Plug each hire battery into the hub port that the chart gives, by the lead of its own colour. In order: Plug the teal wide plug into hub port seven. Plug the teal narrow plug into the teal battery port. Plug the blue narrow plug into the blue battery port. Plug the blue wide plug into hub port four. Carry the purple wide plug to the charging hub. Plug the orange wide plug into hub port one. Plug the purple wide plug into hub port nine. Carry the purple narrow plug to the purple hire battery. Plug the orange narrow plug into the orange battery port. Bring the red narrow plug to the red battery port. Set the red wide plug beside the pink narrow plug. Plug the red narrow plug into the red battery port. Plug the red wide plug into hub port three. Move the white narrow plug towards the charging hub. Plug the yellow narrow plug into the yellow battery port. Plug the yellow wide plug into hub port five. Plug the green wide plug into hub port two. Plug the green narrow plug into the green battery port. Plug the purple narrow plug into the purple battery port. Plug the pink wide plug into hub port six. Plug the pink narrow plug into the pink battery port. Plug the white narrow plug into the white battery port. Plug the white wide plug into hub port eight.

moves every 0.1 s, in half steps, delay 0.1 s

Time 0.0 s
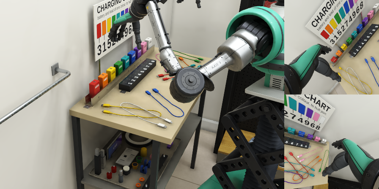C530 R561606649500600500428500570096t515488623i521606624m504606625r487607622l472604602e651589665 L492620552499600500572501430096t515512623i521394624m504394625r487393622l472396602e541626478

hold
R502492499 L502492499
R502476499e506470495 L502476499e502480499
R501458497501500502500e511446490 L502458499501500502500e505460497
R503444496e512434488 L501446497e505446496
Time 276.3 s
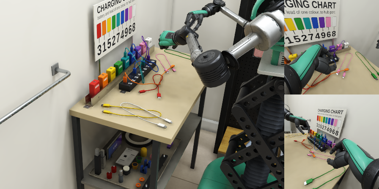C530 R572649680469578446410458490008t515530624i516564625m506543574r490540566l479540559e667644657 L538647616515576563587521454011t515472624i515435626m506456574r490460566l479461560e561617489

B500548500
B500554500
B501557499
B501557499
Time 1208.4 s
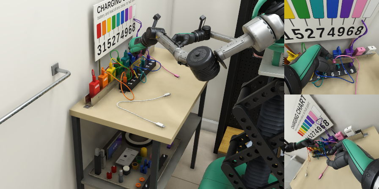C530 R552665660460522411409501541014t515526624i516567626m506544574r490540566l479539560e658652640 L505658623519579558596498472004t512466625i515440627m506455563r490457556l478458551e559623512

L564496483500510500500t501488497i502512496
L568498481500512500500
L568500481501512497500t501486496i502514495r500499499
L564498483501510497500t502484495i502515495e510500463
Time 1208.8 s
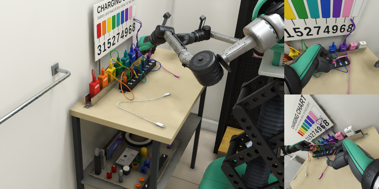C530 R552665660460522411409501541014t515526624i516567626m506544574r490540566l479539560e658652640 L517656620522580556594498466003t510467625i516441626m506455563r490457557l478458551e561624504

L551498487500508500500t503482494i502516494
L534500492500506500500t503488496i501511496m500499499
L515500495t504489497
hold
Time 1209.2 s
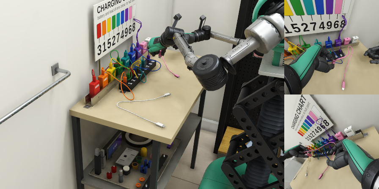C530 R552664660460522411409501541014t515526624i516567626m506544574r490540566l479539560e658652640 L528656617526579555592498460002t507466624i516442626m506455563r490457556l478458551e563624498

Li502510497m500501501
hold
hold
hold
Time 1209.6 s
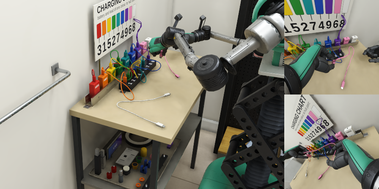C530 R552665660460522411409501541014t515526624i516567626m506544574r490540566l479539560e658652640 L529656617526579555592497460002t508466624i517442626m506455563r490457556l478458551e563624498

hold
hold
hold
hold
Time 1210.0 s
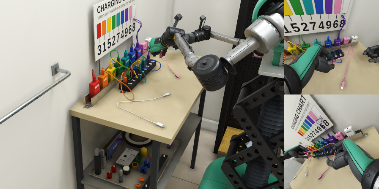C530 R552665660460522411409501541014t515526624i516567626m506544574r490540566l479539560e658652640 L529656617526579555592497460002t508466624i517441626m506456564r490457556l478458551e563624498

hold
hold
hold
hold
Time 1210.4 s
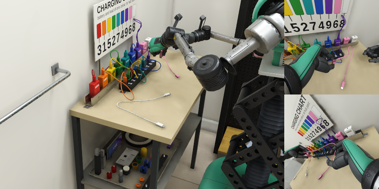C530 R552665660460522411409501541014t515526624i516567626m506544574r490540566l479539560e658652640 L529656617526579555592497460002t508466624i517441626m506456564r490457556l478458551e563624498

R499496498t500501500i499499500
R498488495503500501500t500504499i500496499
R496476486504502500500t501511497i501489497m500500498r500500498l500500498
R491456475507502501500t500503499i500497499m500500501r500501500l501500500
R487438466512504502500t501508498i501493498m500500499r500501498l500500499
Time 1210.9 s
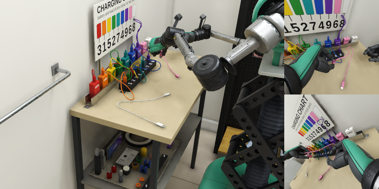C530 R552662659460523411409500541007t515531623i516562624m506544574r490540566l478539559e659652639 L529656617526579555592497460002t508466624i517441626m506456564r490457556l478458551e563624498

R482430460514504503500t501512496i502488496m500500497r500500497l501500497
R481432456516504502500t501514496i502486495r500500497l501500497
R478446451517506504500t499491503i498510503m500500502r500500502l500500502e513498505
R478464444519506503500m500500502r500500502l500500503e516498506
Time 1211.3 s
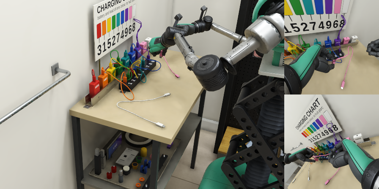C530 R548649651457531415410495544000t516541621i517552621m506544571r490540563l479539557e661652638 L529656617526579555592498460002t508466624i517441626m506456564r490457556l478458551e563624498

R478480440519506503500m500500502r500500502l500500502e508502494
R475488439519506505500m500500501r500500501l500500501
R475492439519506505500i500501500e499504483
R477494442519506503500e502500499
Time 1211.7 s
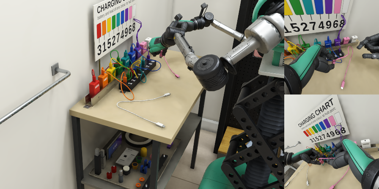C530 R543644639452541422412486546009t515530624i515564625m506544573r490540565l479539559e663653637 L529656617526579555592497460002t508466624i517441626m506456564r490457556l478458551e563624498

R483498457514504503500e502500504
R491500474509502500500e497502497
R494498487504502500500e498502495
hold
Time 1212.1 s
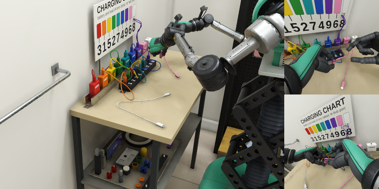C530 R539644630450549429414480547010t515529624i515564625m506544574r490540566l479539560e663653636 L529656617526579555592497460002t508466624i517441626m506456564r490457556l478458551e563624498

hold
hold
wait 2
R497508493
R492514486
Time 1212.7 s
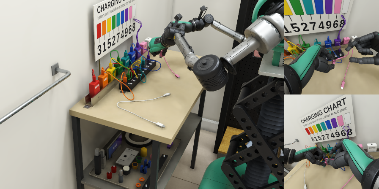C530 R539644629449549429414480548010t515529624i515564625m506544574r490540566l479539560e663653636 L529656617526579555592497460002t508466624i517441626m506456564r490457556l478458551e563624498

R488518481
R488516481e495498504
R488518483e498496512
R489516485e498496512
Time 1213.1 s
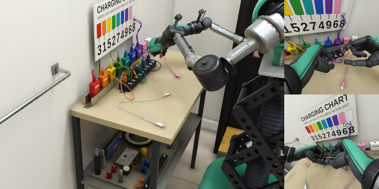C530 R536647626449549429414480547010t515529624i515564625m506544574r490540566l479539560e662653635 L529656617526579555592497460002t508466624i517441626m506456564r490457556l478458551e563624498

R493510490
hold
hold
hold
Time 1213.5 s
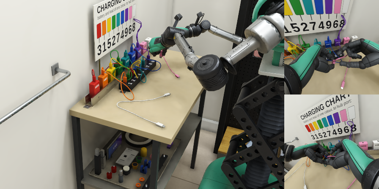C530 R535649624449549429414480548010t515529624i515564625m506544574r490540566l479539560e661653636 L529656617526579555592497460002t508466624i517441626m506456564r490457556l478458551e563624498

Rt500503500i500498500
Rt500505500i500496500
Rt500505500i500496500
Rt500505500i500496500
Rt500504500i501496500
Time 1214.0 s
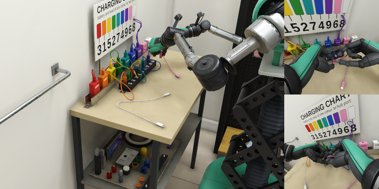C530 R535649624449549429414480548004t515533624i515561625m506544574r490540566l479539560e662653636 L529656617526579555592497460002t508466624i517441626m506456564r490457556l478458551e563624498

Rt500504500i501496500
Rt500504500i501495500
Rt500504500i500496500
Rt500505500i500495500
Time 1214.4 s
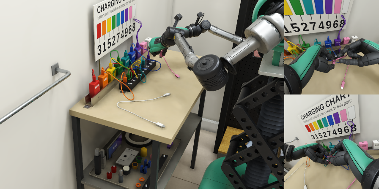C530 R535649624449549429414480548000t515538625i517555626m506544574r490540566l479539560e662653636 L529656617526579555592497460002t508466624i517441626m506456564r490457556l478458551e563624498

Rt500506500i501495500
Rt500507500i501494499
Rt500508499i501493498
Rt500507497i501492498
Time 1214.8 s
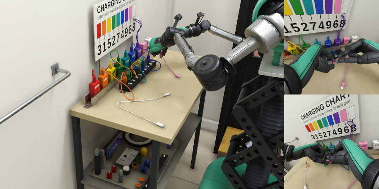C530 R535649624449549429414480548000t515540626i517554626m506544574r490540566l479539560e662653636 L529656617526579555592497460002t508466624i517441626m506456564r490457556l478458551e563624498

Rt500513495i502486495m500500498r500500498l500501498
Rt501518494i503481493m500500497r500500497l501500497
R500500500m500500497l501501497
Rm500500497r500500497l501501497
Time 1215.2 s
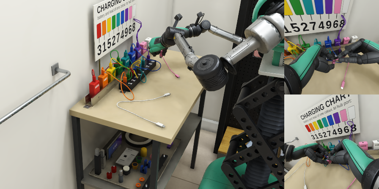C530 R535649624449549429414480548000t516541626i517552626m506544572r490540564l479539558e662653636 L529656617526579555592497460002t508466624i517442626m506456564r490457556l478458551e563624498

Rt499517494m500500497r500500497
Rm500500497l500500498
Rm500500497r500500497l500500498
Rm500500497l500500498
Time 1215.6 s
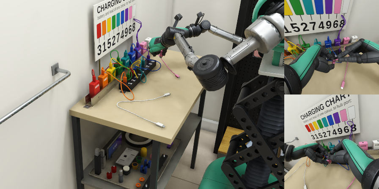C530 R535649624449549429414480548000t518542626i520552626m506544568r490540560l479540555e661653636 L529656617526579555592498460002t508466624i517442626m506456564r490457556l478458551e563624498

Rm500500497r500501497l500501498
Rm500500497l500501498
hold
Rm500501498r499501499l500501499
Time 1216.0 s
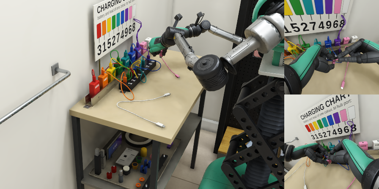C530 R535649624449549429414480548000t518542626i520552626m507544564r490541557l478541552e661653636 L529656617526579555592498460002t508466624i517442626m506456564r490457556l478458551e563624498

Rl500501499
hold
R503494503t498510496i498488495m500500502r500500502l501499501
R505488507t498498498i497500498m500498507r500499506l501498505
Rt498490499i497509500m500499507r500499505
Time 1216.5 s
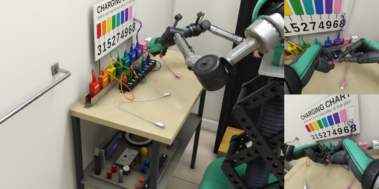C530 R535649624449549429414480547000t517542626i519552626m506545563r490542557l478542551e662653637 L529656617526579555592498460002t508466624i517442626m506456564r490457556l478458551e563624498

R502494504t500488499i499511499m500500506 Lt504488497i501511496
Rt501490499i499510499m500501504r500500502l500500502 Lt503486496i501513496
Rt500496500i499505500r500500502 Lt504489497i501510497
Ri499501500m500500502r500500502l500500502
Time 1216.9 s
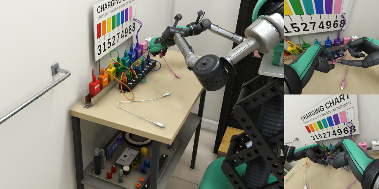C530 R536648625449549429414480548009t515530624i516563625m507544572r490541563l479540557e662653637 L529656617526579555592497460002t508466624i517442626m506456564r490457556l478458551e563624498

Ri500499501r500500502
Rt500501500m500500501r500500502
Rl500500501
Rr500499501
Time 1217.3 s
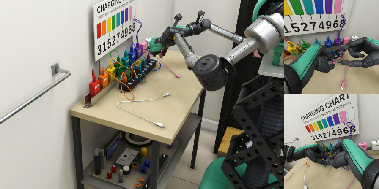C530 R536648625449549429414480548008t515530624i515563626m507544573r490541565l478540558e662653637 L529656617526579555592497460002t509466624i517441626m506456564r490457556l478458551e563624498

Rl500499501
hold
Rl501499501
hold
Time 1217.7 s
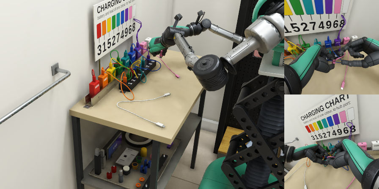C530 R536648625449549429414480548008t515530624i515563626m507544574r490540566l478539559e662653637 L529656617526579555592497460002t509466624i517441626m506456564r490457556l478458551e563624498

hold
hold
hold
hold
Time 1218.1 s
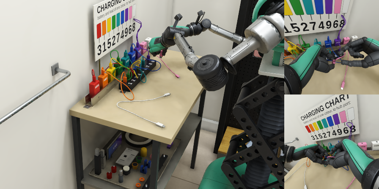C530 R536648625449549429414480548008t515531624i515563626m507544574r490540566l479539560e662653637 L529656617526579555592497460002t509466624i517441626m506456564r490457556l478458551e563624498

R503498501510502502500
R505496502521506504500
R508494503528508505500
R507494501531508506500
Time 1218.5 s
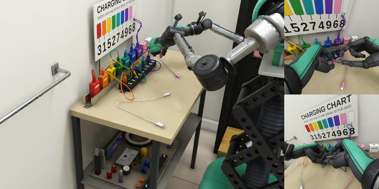C530 R536648625446555436416473547008t515531624i515563626m507544574r490540566l479539560e663653636 L529656617526579555592497460002t509466624i517441626m506456564r490457556l478458551e563624498

R504498498534508507500
R500502496534510507500e510504487
R500504496529510507500e509502496
R500504496524506505500
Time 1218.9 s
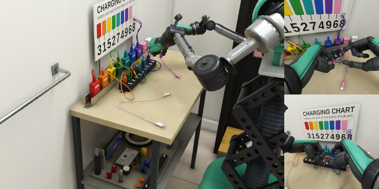C530 R537648626440565454421458545008t515531624i515563626m507544574r490540566l479539560e665653634 L529656617526579555592497460002t509466624i517441626m506456564r490457556l478458551e563624498

R501502497514504503500
hold
hold
hold
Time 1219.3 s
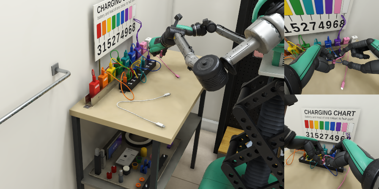C530 R537649625438568461423453543008t515531624i515563626m507544574r490540566l479539560e666654632 L529656617526579555592498460002t509466624i517441626m506456564r490457556l478458551e563624498

hold
R494506501
R489514500
R489514500
R494508501
R496504502
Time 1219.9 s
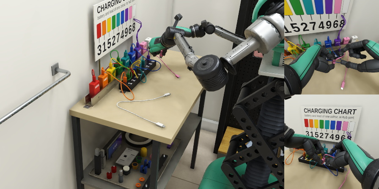C530 R535651626438568461423453543008t515531624i515563626m507544574r490540566l479539560e665654632 L529656617526579555592497460002t509466624i517441626m506456564r490457556l478458551e563624498

hold
hold
hold
Rt500505500i500494500
hold
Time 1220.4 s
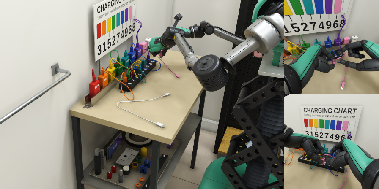C530 R534651626438568461423453543008t515531624i515563626m507544574r490540566l479539560e664654632 L529656617526579555592497460002t509466624i517441626m506456564r490457556l478458551e563624498

Rt500505500i501493500
Rt500505500i501493500
Rt500504500i501494499
Rt500504500i501495499
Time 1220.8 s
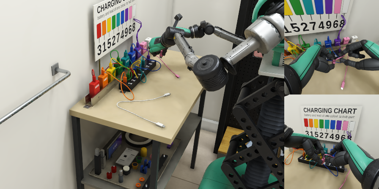C530 R534651626438568461423453543000t515537624i516554626m507544574r490540566l479539560e664654632 L529656617526579555592497460002t509466624i517441626m506456564r490457556l478458551e563624498

Rt500505500i501494499
Rt500505500
Rt500507499
Rt500505498i500496499
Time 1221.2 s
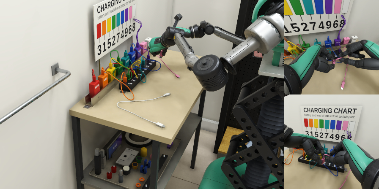C530 R534651626438568461423453543000t515539626i517552626m507544574r490540566l479539560e664654632 L529656617526579555592497460002t508466624i517441626m506456564r490457556l478458551e563624498

Rt500510496i501492497m500500499r500501499l500501498
Rt501514495i502487495m500500497r500500497l500500497
Rt501515495i502486495l501500497
Rm500500497r500500497l501500497
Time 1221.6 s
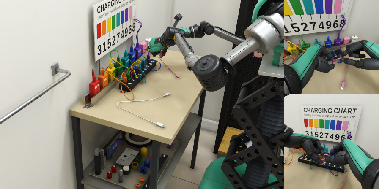C530 R534651626438568461423453543000t515540625i517551626m507544572r490540564l479539558e664654632 L529656617526579555592497460002t509466624i517441626m506456564r490457556l478458551e563624498

Rm500500497r500500497
Rm500500497r500500497l500500498
Rm500500497r500500497l500500498 Lt501494499i500505499
Rm500500497l500501498 Lt499500500i500501500
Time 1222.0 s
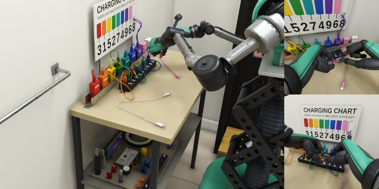C530 R534651626438568461423453543000t515539625i517551625m507544568r490540561l479539555e664654632 L529656617526579555592497460002t508466624i517441626m506456564r490457556l478458551e563624498

Rm500500497r500501497l500501498 Lt500501500i500499500
Rm500500497l500501498 Lt501502500i500499500
Rl500501498 Lt501502500i500498500
Rm500501498r500501499 Lt501502500i500497500
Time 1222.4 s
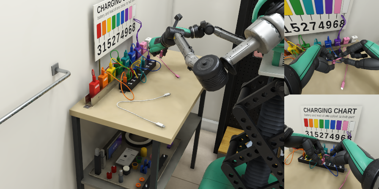C530 R534651626438568461423453543000t515539625i517551625m507544564r490541558l479541552e664654632 L529656617526579555592498460006t508468624i517440627m506456564r490457556l478458551e563624498

Rl500501499 Lt503507500i499492499m500500502r500502503l500501503
Rr500501499 Lt505505500i499493499m500503504r500501503
Rr499501499 Lt505503500i499496499m500501507r500502506l501502506
Rr499501499 Lm500501507l500500503
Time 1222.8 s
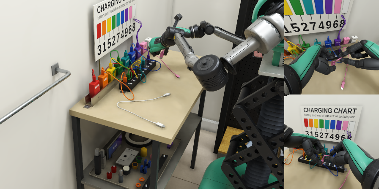C530 R534651626438568461423453543000t515539625i517551625m507545563r490542557l478542551e664654632 L529656617526579555592497460014t512474625i516433626m507457567r490458559l478459554e563624498

Rr500502499 Lt502500500m500500503r500500504l500500503
Lm500500502r500500502l500500502
Lm500500502r500500502
Lr500500502
Lm500499502r500500502l501500501
Lr500501501
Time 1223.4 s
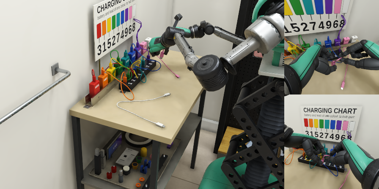C530 R534651626438568461423453543000t515539625i517551625m507545563r490543556l478542551e664654632 L529656617526579555592497460014t514474625i516432625m507458573r490459564l478460558e563624498

Lr500501501
Ll500501501
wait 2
L503500501491502508500
L505500502479504518500
L508498503475504522500
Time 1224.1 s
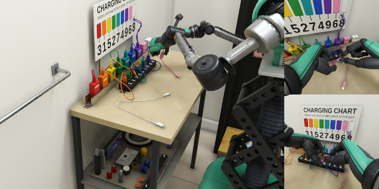C530 R534651626438568461423453543000t515539625i517551625m507545563r490543556l478542551e664654632 L529656617525581553591498460014t514474625i516432625m507457574r490460566l478461560e563624499

L508498503475504522500
L506498504476502521500
L506500504476502519500
L508500503476504519500
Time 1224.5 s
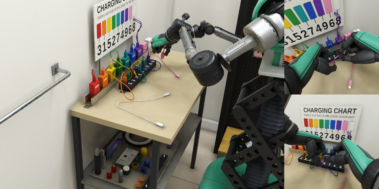C530 R534651626438568461423453543000t515539625i517551625m507545563r490543556l478542551e664654632 L530656617511593535590506457014t514474625i516432625m507457574r490460566l478461560e560623504

L507500501478504519500
L505500502486502513500
hold
hold
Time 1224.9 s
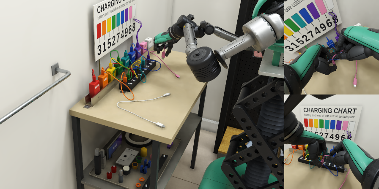C530 R534651626438568461423453543000t515539625i517551625m507545563r490543556l478542551e664654632 L531657617501597522588510454014t514474625i516432625m507457574r490460566l478461560e559622509

hold
hold
L504500500498492496500t501498500i500501500
L506498499499486494500t501493499i500506499m500500499r500500499l501500499e498498512
L508498499499484494500t500497500i499502500m499500500r500499500l501500500
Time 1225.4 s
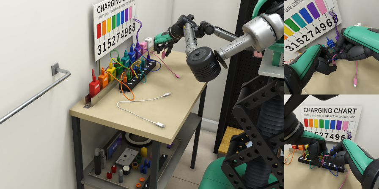C530 R534651626438568461423453543000t515539625i517551625m507545563r490543556l478542551e664654632 L531657617501598522589509456014t515474625i516432625m507457574r490460566l478461560e559622510

L505498498499486494500t500496499i500504499r500500499
Lt501491498i501509498m500500498r500500498l500499498
Lt500501500i499500500m500500501r500500501l500499500
Lt500504501i499497501r500500501l500500501
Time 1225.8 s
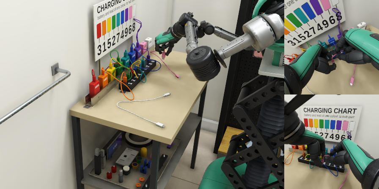C530 R534651626438568461423453543000t515539625i517551625m507545563r490543556l478542551e665654632 L532656616503597522593505464005t515467624i516438624m506457573r490460565l479461559e559622511

Li499496501
hold
Li500499500
Li500501500
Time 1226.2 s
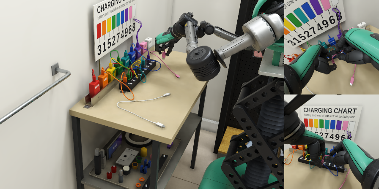C530 R534651626438568461423453543000t515539625i517551625m507545563r490543556l478542551e665654632 L532657616504597522593505464010t515471624i515435626m506457575r490460566l479461560e559622511

Li500501500
hold
L503500501
L505500502
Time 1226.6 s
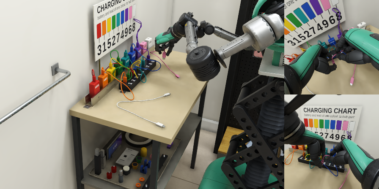C530 R534651626438568461423453543000t515539625i517551625m507545563r490543556l478542551e665654632 L532656616504597522593505464010t515471625i515435626m506457575r490460566l479461560e559622511

hold
hold
hold
Lt500495500i501506500
hold
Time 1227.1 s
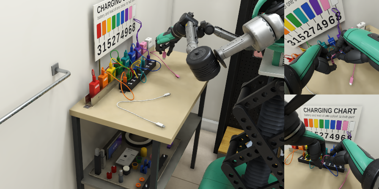C530 R534651626438568461423453543000t515539625i517551625m507545563r490543556l478542551e665654632 L533657617504597522593505464010t515471625i515435626m506457575r490460566l479461560e559622512

Lt500495500i501506500
Lt500498499i500503499
Lt501489497i502511496m500500498r500500498l500500499
Lt502480493i503520492m500500497r500500497l500500497
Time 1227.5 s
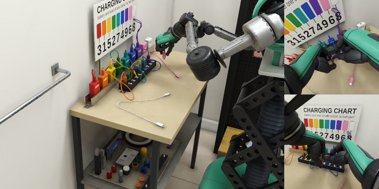C530 R534651626438568461423453543000t515539625i517551625m507545563r490543556l478542551e665654632 L533657617504597522593505464004t515468625i516440626m506457575r490460566l479461560e559622512

Lt503474490i504524489m500500497l501500497
Lm500500497r500500497
Li505524489m500500497r500500497l501499497
Lt503475490i504524489m500500497
